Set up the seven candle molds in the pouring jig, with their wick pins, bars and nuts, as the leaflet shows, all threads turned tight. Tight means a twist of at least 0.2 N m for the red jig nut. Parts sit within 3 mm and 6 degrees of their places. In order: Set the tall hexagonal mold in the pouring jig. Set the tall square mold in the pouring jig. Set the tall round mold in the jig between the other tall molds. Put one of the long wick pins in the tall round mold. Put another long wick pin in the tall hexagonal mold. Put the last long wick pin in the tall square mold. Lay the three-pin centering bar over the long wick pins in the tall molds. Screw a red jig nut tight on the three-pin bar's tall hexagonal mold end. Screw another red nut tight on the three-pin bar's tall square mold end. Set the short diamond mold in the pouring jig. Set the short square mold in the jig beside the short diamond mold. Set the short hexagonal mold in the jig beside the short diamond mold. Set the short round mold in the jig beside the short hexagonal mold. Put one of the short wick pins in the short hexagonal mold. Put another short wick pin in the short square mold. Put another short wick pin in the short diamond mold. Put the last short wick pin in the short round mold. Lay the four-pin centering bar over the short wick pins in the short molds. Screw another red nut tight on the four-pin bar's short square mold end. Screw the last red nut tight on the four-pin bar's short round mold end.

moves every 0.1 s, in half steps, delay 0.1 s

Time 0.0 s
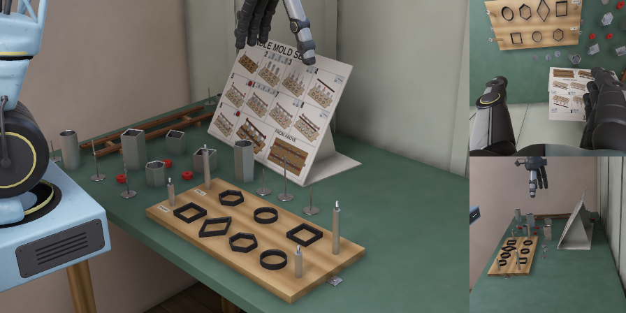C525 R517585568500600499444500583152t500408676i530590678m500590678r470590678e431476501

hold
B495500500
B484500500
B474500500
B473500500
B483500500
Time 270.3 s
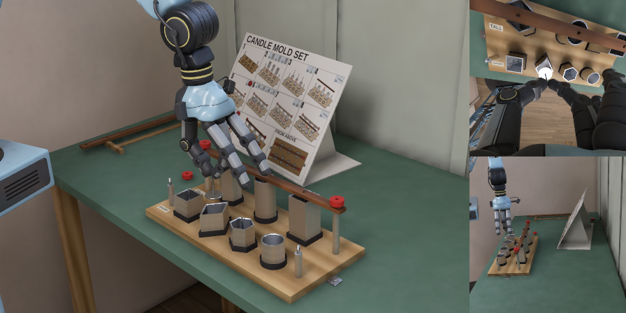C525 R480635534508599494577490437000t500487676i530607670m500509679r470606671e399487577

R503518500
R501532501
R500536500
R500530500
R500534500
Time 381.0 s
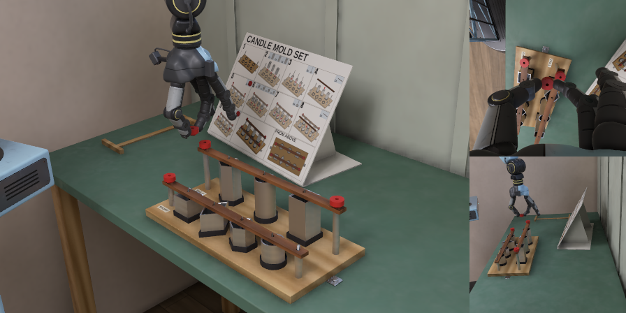C525 R470629570499600499565502576019t500477675i530598675m500519678r470600674e391477556

R549502393499534499500e535510500
R550502394499534501500e543514504
R553502397499532501500e551518503
R559502397499532499500e555520502
R560502398499534499500
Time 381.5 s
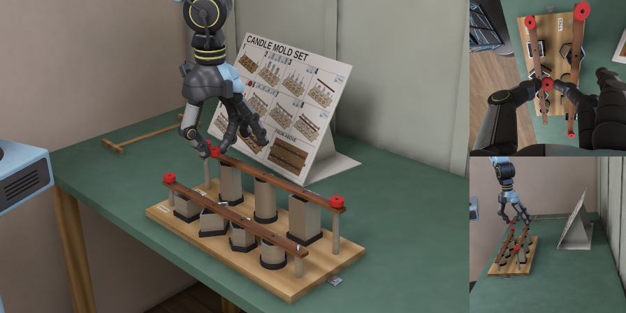C525 R483629542497600500585502553019t500477675i530598675m500519678r470600674e401480555

R562502399499534499500
R564504399499532499500
R566504401499532499500
R567504402499532499500
R567506402499532499500
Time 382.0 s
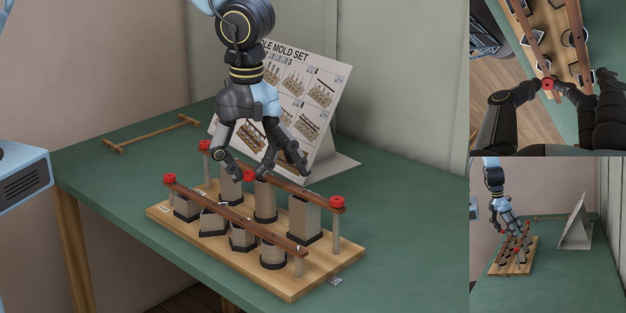C525 R499630516498600500597502525019t500477675i530598675m500519678r470600674e419488554

R565520408500530500500e583550483
R561542415501528499500e587558482
R551556432500522497500
R532556456499514499500
R513540480499508499500
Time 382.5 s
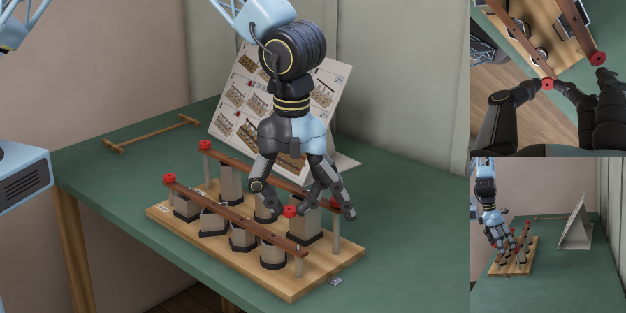C525 R516638493497600501600503499019t500477675i530598675m500519678r470600674e441502549

R503518494
hold
R499498501
hold
hold
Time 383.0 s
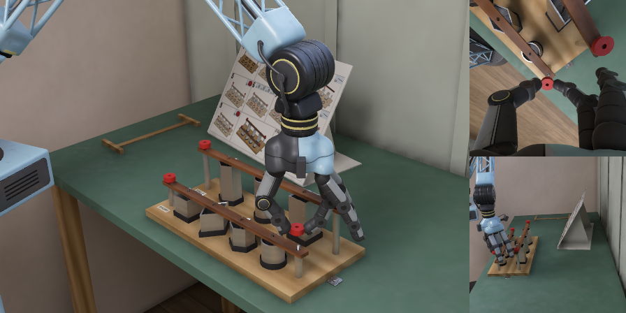C525 R517643490498600500600503495019t500477675i530598675m500519678r470600674e445505547

R500514503
R503528506
R504534504
R501530501
R500518500
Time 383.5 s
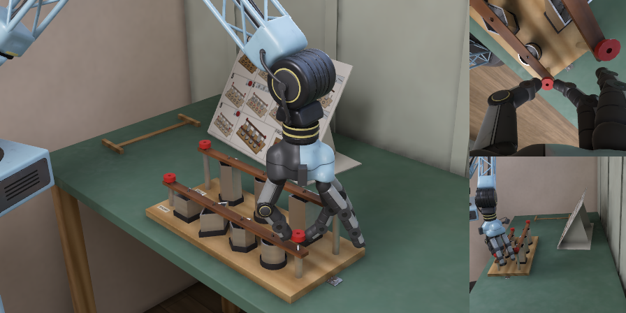C525 R518648491497600500600503496019t500477675i530598675m500519678r470600674e448507547

hold
hold
hold
R500504500
R500508500
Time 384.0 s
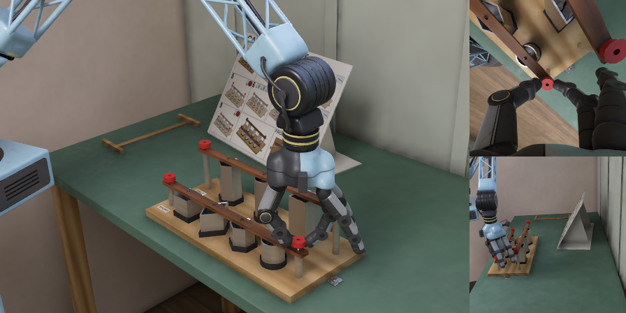C525 R518650490498600500600502496019t500477675i530598675m500519678r470600674e449508547

R499508501
hold
hold
R500506500500542500500t500514495i500499500m500479492r500499500
R500506500500582500500
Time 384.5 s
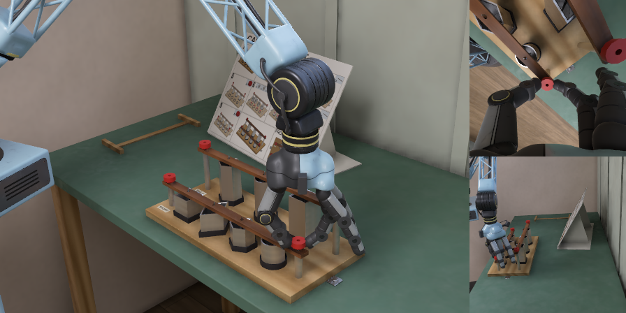C525 R518650490498600500600502493019t500476675i530598676m500519677r470600674e449509547

R500506500500600500500t500513495i500499500m500480492r500498501e516530545
R500504500500602500500i500498501m500481493r500497501
R500504500500600500500
R500504500501598499500e516532542
R500504500501598499500r500498501
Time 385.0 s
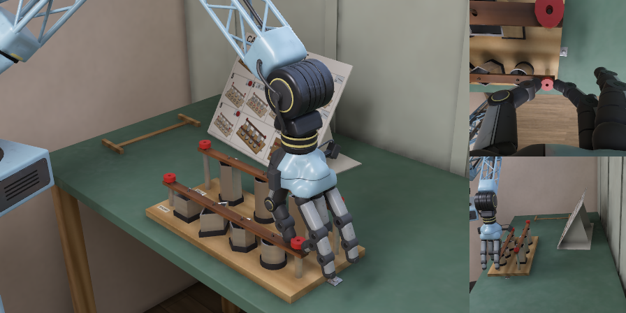C525 R518650490499600501557501418020t500476675i530595676m500519677r470596676e452514557

R500504500500596500500
R499504501501596501500
R499504501501594501500e512538540
R499504501500594500500
R499504501500592500500
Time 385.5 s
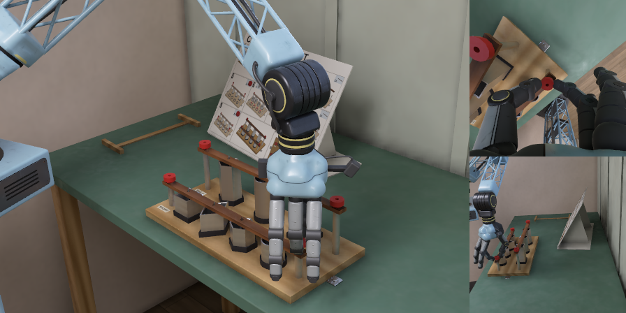C525 R517650490501600501475502403020t500476675i530595677m500519677r470594677e455522567

R499504501501592501500e513540536
R499504501501592501500
R500504503500590503500
R499502501501588501500e510540531
R500504503500588500500
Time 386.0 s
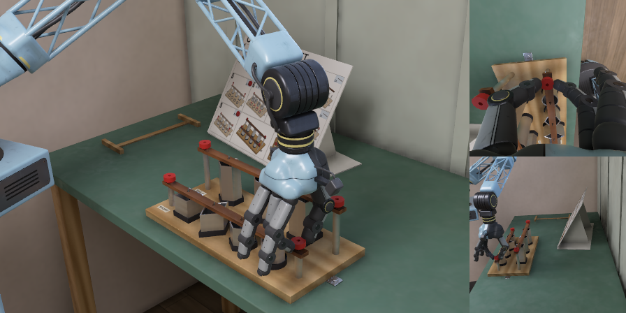C525 R517650490501600501412501453020t500477675i530595677m500519678r470594677e457532576

R500504503500588500500
R500502503501588501500e510536522
R501502501501588501500
R500502503501590501500e510538522
R500502503500590500500
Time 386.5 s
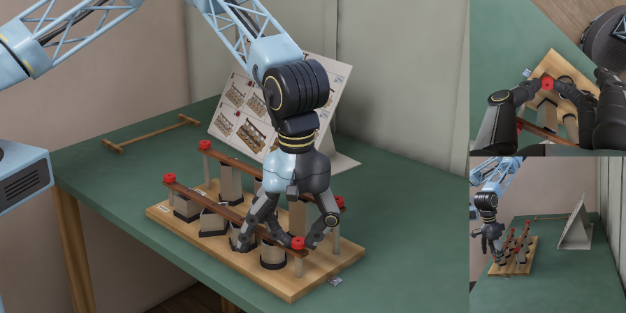C525 R517650490500600500405500531020t500477675i530595677m500520678r470594677e459541583

R501502501500578500500
R500502503500544500500e505520507
R500502500501516501500
hold
hold
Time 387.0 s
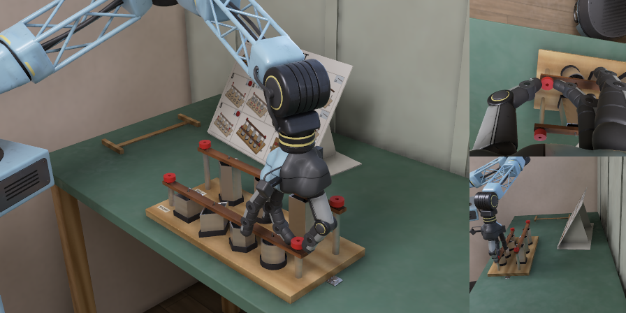C525 R517650490500600500428500569020t500477675i530595677m500519678r470594677e461548586

R499502501500496500500t500509497m500487495
Rt500502499m500497499
R499500501500494500500t500499500m500501500
R500500500500488500500
R500500500499460499500t500499500m500501500
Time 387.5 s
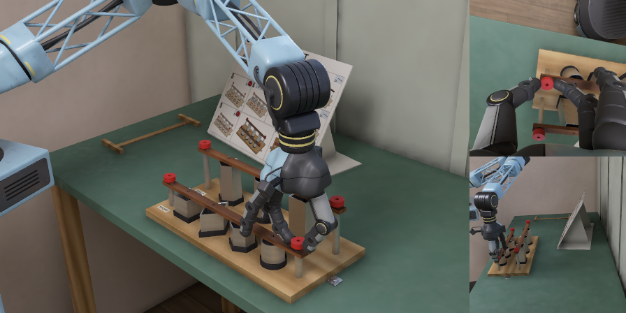C525 R517650491500600500425500566023t500475675i530595677m500521678r470594677e461547586

R500498500499430499500m500501500e494476489
R499496499500416500500t500497500m500503500
R500498500500412500500t500496500e493468481
R499500499499412499500
R500500500499412499500t500499500i500505497m500502500r500506497
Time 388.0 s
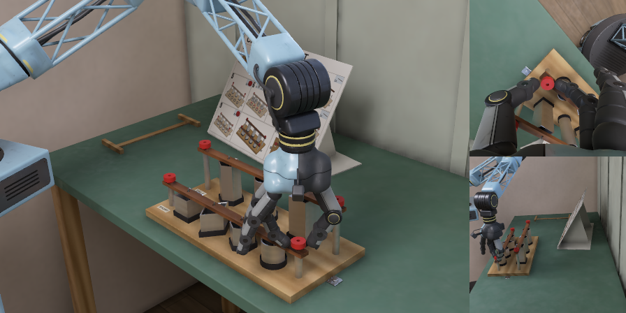C525 R517650490500600500400500506029t500472675i530595677m500524678r470594677e459541582

R500498500500412500500i500517491m500503500r500517491e492466476
R501498499500412500500i500517491r500520488
R500500500500412500500t500500501i500516490r500519487
R499498499499412499500i500511492r500514489e490466475
R500498500499410499500i500509493r500510492
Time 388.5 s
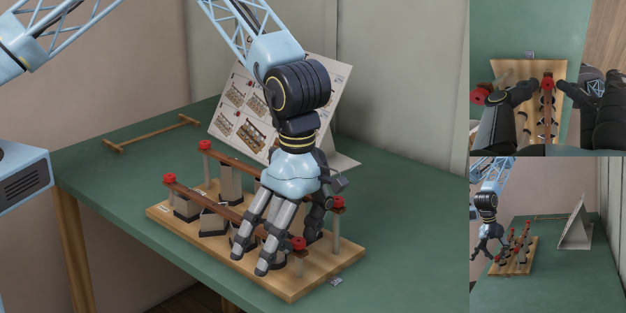C525 R517650490500600500427500432033t500471676i530614666m500527678r470616664e457531575

R500500500499410499500i500508493
R501498499500410500500i500506495
R500498500500410500500i500504496e490466467
R501498501500408500500i500504496r500501499
R500500500499406499500
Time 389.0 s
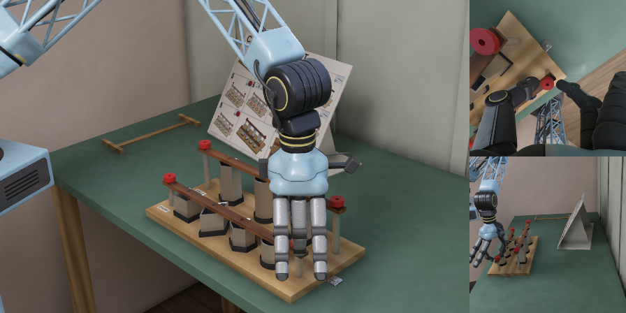C525 R518650490500600500502500400033t500471676i530622660m500527678r470624658e454522567

R499498499499404499500i500503497
R499498501500404500500e487470461
R500500500500404500500
R500500500499404499500i500503497
R500498500499404499500
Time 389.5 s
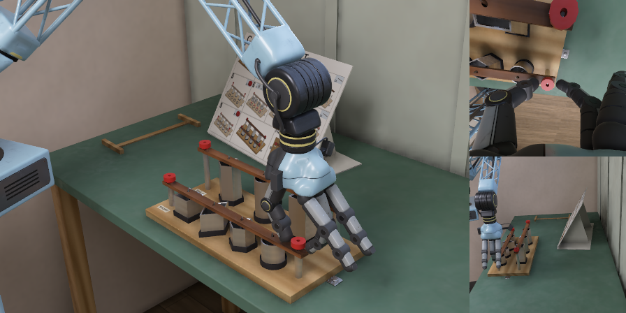C525 R518650490500600500578500438033t500471676i530621661m500527678r470625657e451513556

R499498501500404500500e488476460
R501498501500410500500i500503497
R500500500500444500500
R500498500i500503497
Ri500503497
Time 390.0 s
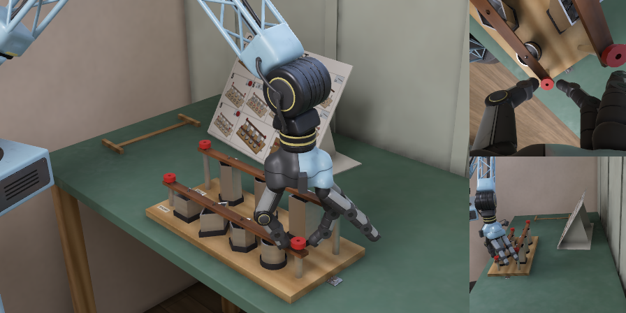C525 R518650490500600500600500503033t500471676i530618662m500527678r470625657e448507546

Ri500506494
Rt500503500m500498500
R500500500500504500500t500506500m500495500
hold
R500502500500506500500t500505500m500495500
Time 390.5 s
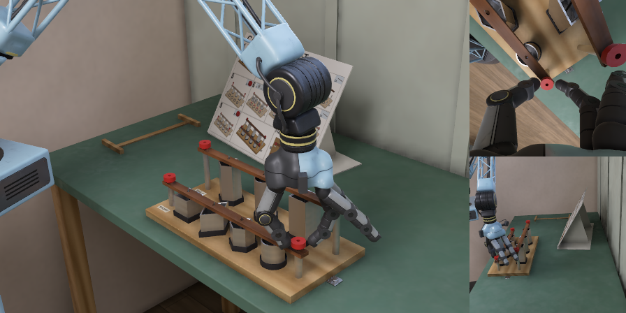C525 R518650491500600500600500501027t500474676i530619662m500524678r470625657e448507546

R500500500500506500500t500502499m500498499
R500500500500506500500t500507497i500504497m500491497r500496504
R500500500500506500500t500512495i500499500m500484493r500493506
R500500500500506500500t500515494i500495504m500480492r500493506
R500500500500514500500t500513495i500492506m500483493r500492506
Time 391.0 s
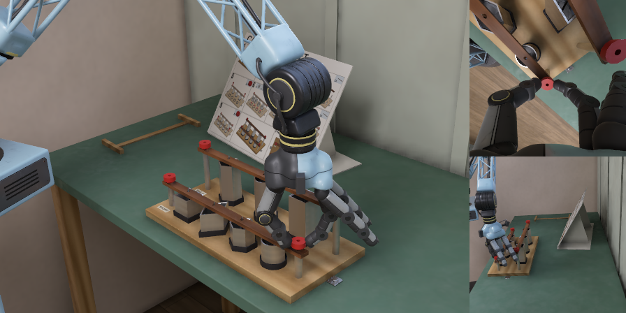C525 R518650490500600500600500496020t500476675i530618662m500520677r470620661e448507547

R501498499500546500500t500508498i500492506m500490497r500492506
R501498499500580500500t500506498i500492505m500493498r500492506
R500500500500596500500t500508498i500492505m500490497r500492505e514528550
R500500500500598500500t500511496i500492505m500487495r500492505
R500500500500598500500t500513496i500492504m500484494r500492505
